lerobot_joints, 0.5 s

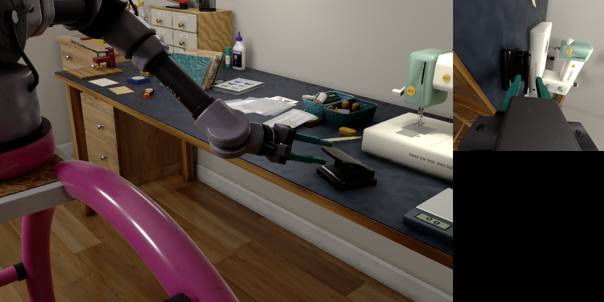R joints 43 90 -48 105 45 -50 -28, 202 -795 80, -33 -89 -31, -10 -29 95, 32. Camera -449 32 510, 71 -59 -38, -64 -77 0
{"j1.pos": 42.6, "j2.pos": 89.9, "j3.pos": -47.9, "j4.pos": 105.5, "j5.pos": 45.2, "j6.pos": -49.9, "j7.pos": -27.7, "grip.pos": 40}

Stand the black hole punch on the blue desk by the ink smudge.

{"j1.pos": 45.3, "j2.pos": 95.3, "j3.pos": -50.3, "j4.pos": 96.6, "j5.pos": 50.1, "j6.pos": -47.2, "j7.pos": -31.0, "grip.pos": 40}
